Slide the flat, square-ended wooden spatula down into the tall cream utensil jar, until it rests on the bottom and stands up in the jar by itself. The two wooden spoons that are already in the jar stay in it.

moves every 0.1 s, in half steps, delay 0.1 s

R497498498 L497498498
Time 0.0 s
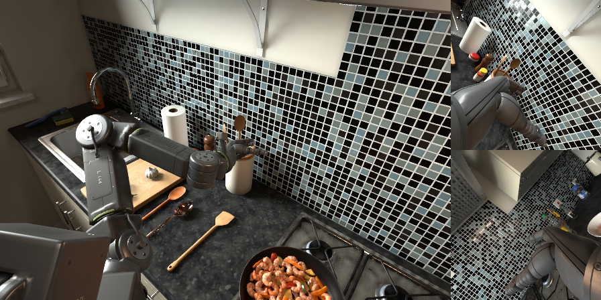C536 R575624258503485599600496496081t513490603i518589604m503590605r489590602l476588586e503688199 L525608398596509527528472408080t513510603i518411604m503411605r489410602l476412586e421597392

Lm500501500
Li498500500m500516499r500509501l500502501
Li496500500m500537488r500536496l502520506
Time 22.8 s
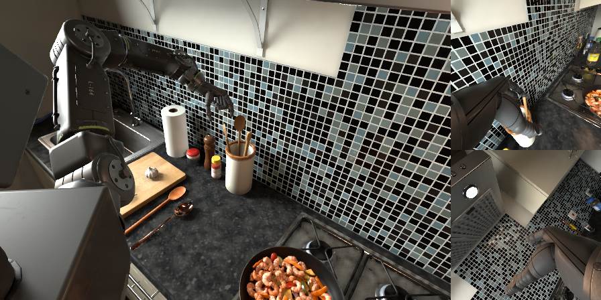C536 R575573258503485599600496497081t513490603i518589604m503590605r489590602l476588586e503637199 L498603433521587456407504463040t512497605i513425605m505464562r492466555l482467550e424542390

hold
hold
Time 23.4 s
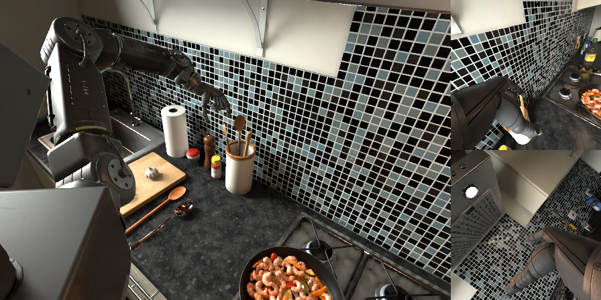C536 R576573258503485599600496497081t513490603i518589604m503590605r489590602l476588586e503637199 L496602430521587456407503463040t512497605i513425605m505464562r492466555l482467550e421541388

hold
hold
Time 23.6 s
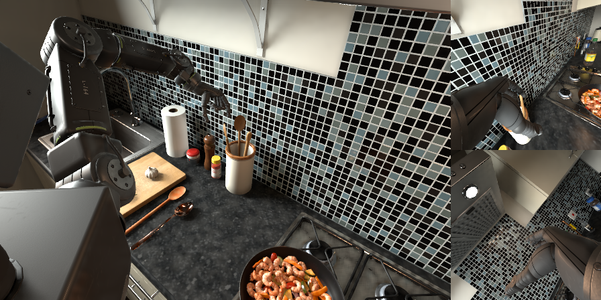C536 R575573258503485599600496496081t513490603i518589604m503590605r489590602l476588586e503637199 L496602430521587456407503463040t512497605i513425605m505464562r492466555l482467550e421541388

hold
hold
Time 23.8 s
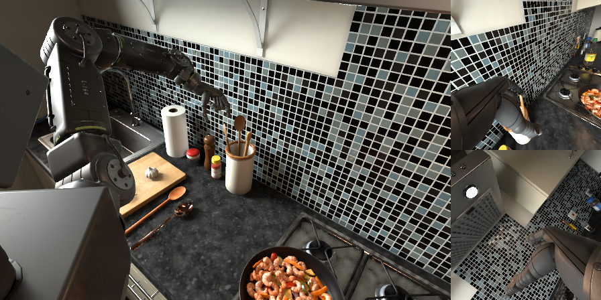C536 R575573258503485599600496496081t513490603i518589604m503590605r489590602l476588586e503637199 L496602430521587456407503463040t512497605i513425605m505464562r492466555l482467550e421541388

hold
hold
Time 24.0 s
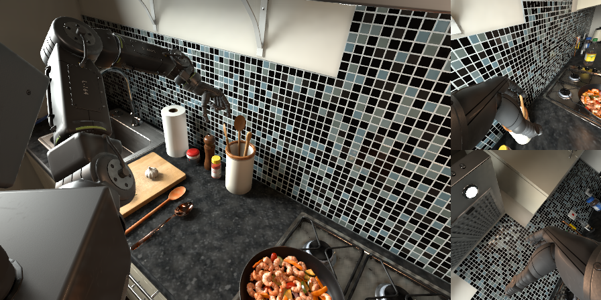C536 R575573258503485599600496496081t513490603i518589604m503590605r489590602l476588586e503637199 L496602430521587456407503463040t512497605i513425605m505464562r492466555l482467550e421541388

done
